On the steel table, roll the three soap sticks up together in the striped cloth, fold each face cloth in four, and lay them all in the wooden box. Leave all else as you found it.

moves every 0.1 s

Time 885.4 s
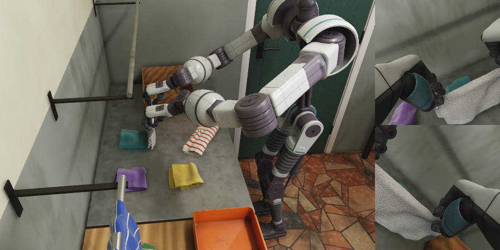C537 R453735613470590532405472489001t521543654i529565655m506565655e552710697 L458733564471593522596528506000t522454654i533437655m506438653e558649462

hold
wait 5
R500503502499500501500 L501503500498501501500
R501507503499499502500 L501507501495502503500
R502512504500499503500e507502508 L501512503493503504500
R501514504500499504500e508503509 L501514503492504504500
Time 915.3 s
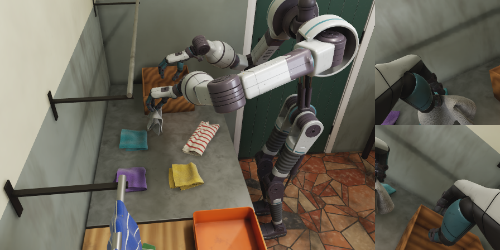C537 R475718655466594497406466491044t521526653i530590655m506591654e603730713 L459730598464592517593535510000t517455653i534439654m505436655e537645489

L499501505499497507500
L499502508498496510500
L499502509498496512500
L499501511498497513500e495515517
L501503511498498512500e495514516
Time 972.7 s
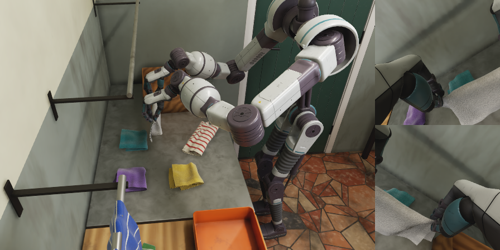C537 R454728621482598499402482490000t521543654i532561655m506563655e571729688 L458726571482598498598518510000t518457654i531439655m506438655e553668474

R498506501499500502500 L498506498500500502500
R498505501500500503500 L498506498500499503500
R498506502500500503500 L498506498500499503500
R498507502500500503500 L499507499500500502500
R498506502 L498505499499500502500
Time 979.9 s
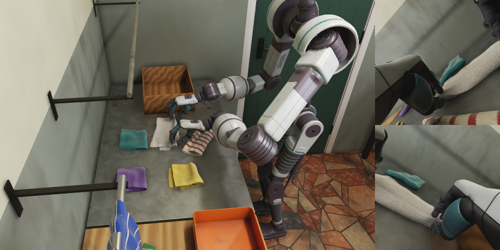C537 R483766625452587496413452491020t521538653i532578656m506579655e627743693 L487764573442580482581559500018t521462653i530425655m506421656e567694477

Rt500491500i498509498m500508500 Lt501509500i500487499m500492499
Rm500504500 Lt500503500i500496500m500495500
Ri500500499
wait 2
R501500500t500501500
L501500500
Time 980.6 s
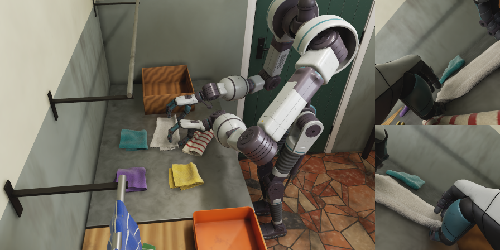C537 R483766625452588496413452491037t521529653i530587654m506586654e627743693 L487764573442580482581559500036t521470653i530414655m506414654e567694477

R502500500 L502500500
R502499500 L502500500
R503499500 L502499500500500499500
R503499501
R503500501e501498505 L501498501t501501500
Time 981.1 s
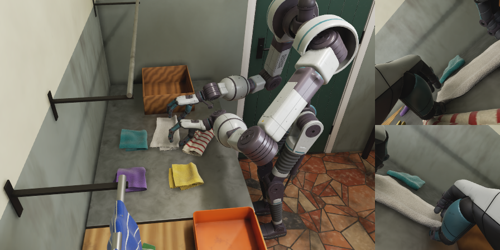C537 R484766625452587496413452491036t521530653i530587654m506586654e629743693 L488764573443580482581558500036t521470653i530414655m506414654e567694477

R503499500 L502498501
R503498500 L503497501501500499500t500499500
R503498500 L503497500501500498500t500499500
R503496500500500499500 L503495500501501497500
R504493500500500498500 L502492499501501497500
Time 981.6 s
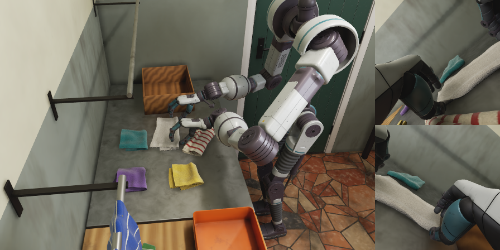C537 R486765625452588496413452491036t521530653i529587654m506586654e629743695 L489763573445582484583556500036t522470653i530414655m506414654e568693476

R504492500500500497500 L502491499501501496500
R503492501500500497500 L502490498502501495500
R501490500500499497500 L501489497502501495500
R499489499501499496500 L500488497502501495500e498486490
R498487498501498495500 L499488496503502494500
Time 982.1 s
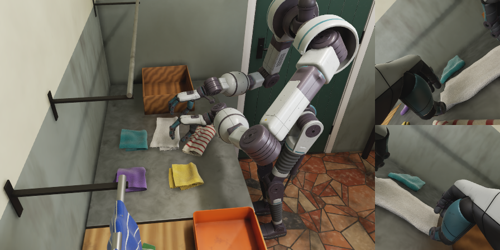C537 R487760625457590496410457490036t521530653i529587654m506586654e625741698 L491757572451586487587549500036t522470653i530414655m506414654e568688471

R496484497500497494500 L498487493504502493500
R494483496501495493500 L498486491504502492500
R493483495501493493500 L499486490504503492500
R493484495501492494500 L498486490504503492500
R492486494501492494500 L498489489503503492500e504478484
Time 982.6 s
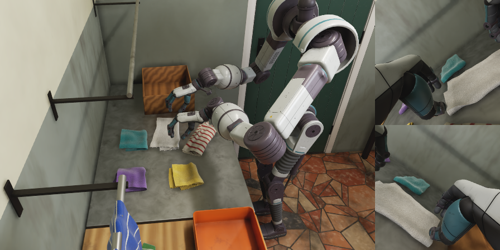C537 R485752623468594494407467481036t521530653i530587654m506586654e611737704 L490751568463593495593537498036t522470653i530414655m506414655e570679463

R492489492501492494500 L497490489503503493500e503479486
R491492491501491495500 L497491489502503494500
R491497489502489495500 L498494489501503494500
R489497486502487495500 L498493489501503494500
R487496483501486496500 L497493488501502494500
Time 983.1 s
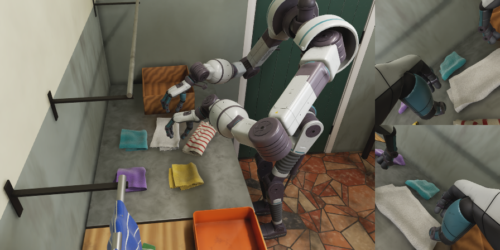C537 R481748617478597492410477463036t521530653i530587654m506586654e595731709 L490747563474597499596526494036t522470653i530414655m506414655e572670457

R486497481501484496500 L497494487501502495500
R486497479502483496500 L497495488501503495500
R485496478502482496500 L497495488501503495500
R485497477501481496500 L496495488501503495500e503484492
R485498477501481496500 L497496488501503495500e503484493
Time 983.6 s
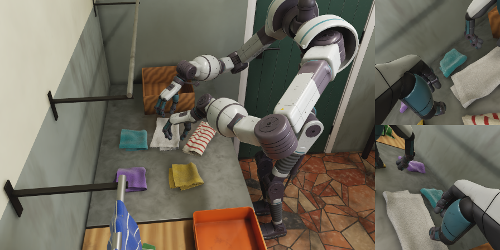C537 R474747606488599491425485436036t521530653i530587654m506586654e576722708 L489744556483599501598517489036t522470653i530414655m506414655e574663452

R486499477501481497500 L497497489500503496500
R487499478501482498500 L498498490500503496500
R489499479502483498500 L498499491500503496500
R490499480502484499500 L497498492500503497500
R491500481502485499500 L497499493500503497500
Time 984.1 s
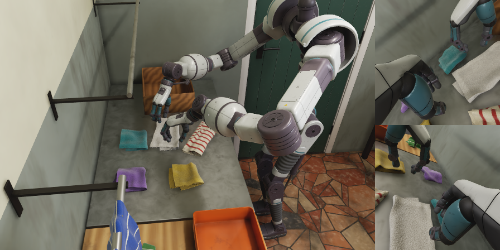C537 R467747595494600492449490415036t521530653i530587654m506586654e559714701 L487743551490599502598510484036t522470653i530414655m506414655e576657450

R492503480502485499500 L498499493500504497500
R492503480502484499500 L498499493499504497500
R492504479502484499500 L498500493499504497500
R492505480502484499500 L498500494500505497500
R492505480502484499500 L497499494500505498500
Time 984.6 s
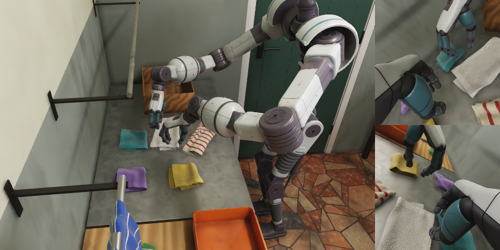C537 R463749584498600495476494403036t521530653i530587654m506586654e547709690 L487743548495600501597505476036t522470653i530414655m506414655e576653449

R493505481503485499500 L498499494500504498500
R494506482503487500500 L498500495500504498500
R495506484502488500500 L498500496499504498500e497491500
R495505487502489500500 L499500496499503498500
R496504490502491500500 L499500497500502499500
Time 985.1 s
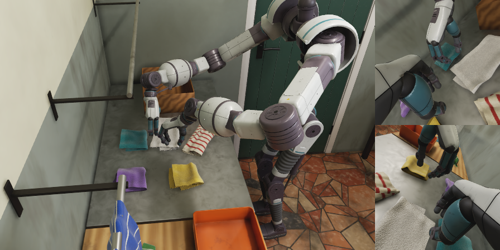C537 R460752576499600499500499400036t521530653i529587654m506586654e539705677 L486743545499600500595501469036t522470653i530414655m506414655e576649448

R498504491501494499500 L499500498500502499500
R498502494501496500500
R499500497
R500500500500500500500
hold
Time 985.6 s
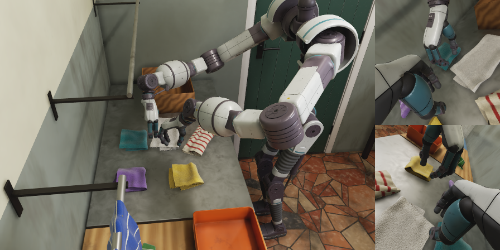C537 R459753573500600500507500400036t521530653i530587654m506586654e537703672 L485743544500600500595500467036t522470653i530414655m506414655e576649448

R500500501
R500502500500501500500t500499500m500501500
R500507500500503500500
R500512499500504500500
R499515499500505500500
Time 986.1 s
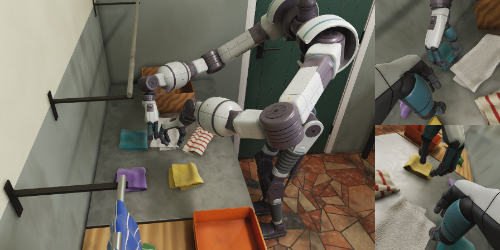C537 R460756573500600500503500400037t521529653i529587654m506587654e538705672 L486743544500600500595500467036t522470653i530414655m506414655e576649448

R499517499500506500500
R500518500500506500500
R501516500500505501500
R500513499
R500512500500501500500
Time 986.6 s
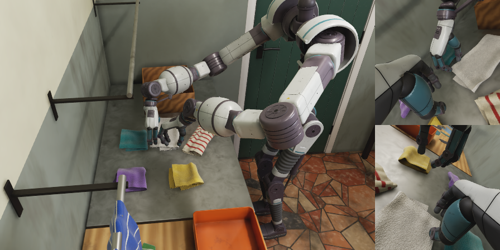C537 R459764573500600500494500400037t521529653i529587654m506587654e541708672 L486743544500600500595500467036t522470653i530414655m506414655e576649448

R500512500500501500500
R500511500
R500510499
R500508500500501500500
R501506500
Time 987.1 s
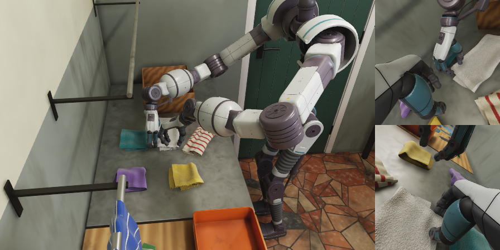C537 R459770573500600500493500400037t521529653i530587654m506587654e542710671 L485743544500600500595500467036t522470653i530414655m506414655e576649448

R500503500
Ri500501500
hold
hold
hold
Rt501502500i500498500m500497500
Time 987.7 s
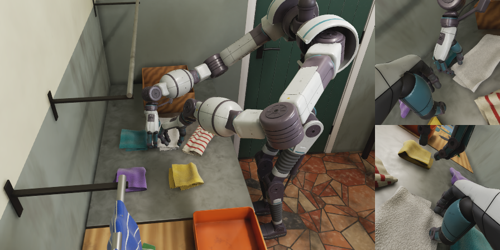C537 R459770573500600501492501400037t521529653i530587654m506587654e542710671 L486743544500600500595500467036t522470653i530414655m506414655e576649448

Rt500504500i500496500m500495500
hold
Ri500496500m500495500
Rt500503500i500496500m500495500
Rt501503500i500496500m500495500
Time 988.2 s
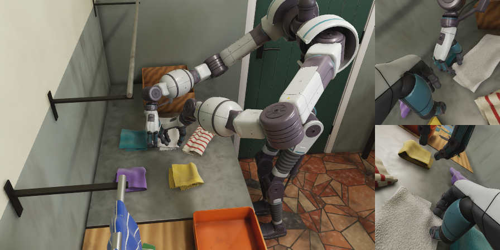C537 R459770573500600501492501400027t521532653i529581654m506579654e542710671 L486743544500600500595500467036t522470653i530414655m506414655e576649448

Rt501504500i500496500m500495500
Rt500504500i500496500m500495500
Rt500504500i500496500m500495500
Rt500505500i500496500m500495500
Rt500505500i500496500m500495500
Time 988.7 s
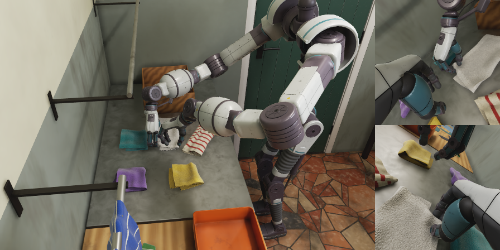C537 R459770573500600501492501400017t521536653i529575655m506571655e542710671 L486743544500600500595500467036t522470653i530414655m506414655e576649448

Rt500506500i500495500m500495500
Rt500501500i500495500m500495500
Ri500495500m500494500
Ri500495500m500494500
Ri500494500m500494500
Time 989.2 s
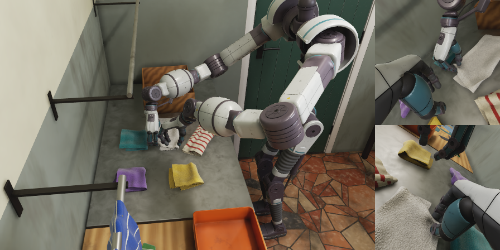C537 R459770573500600500492500400009t521537654i529568655m506564655e542710671 L486743544500600500595500468036t522470653i530414655m506414655e576649448

Ri500494500
Ri500494499m500497499
Rt501508498m500497498
Rt502517496i500493497m500495497
Rt503525493i500488495m501492496
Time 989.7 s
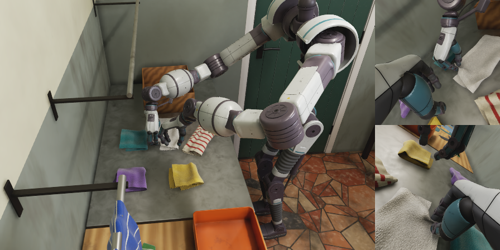C537 R459770573500600500492500400001t521540653i530562654m506561655e542710671 L486743544500600500595500467036t522470653i530414655m506414655e576649448

Rt503525492i499487494m501492496
Rt503525492i499486494
hold
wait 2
R501499500t503525491 Lt500501500i500499500m500499500
R502495501 L499500500500501500500
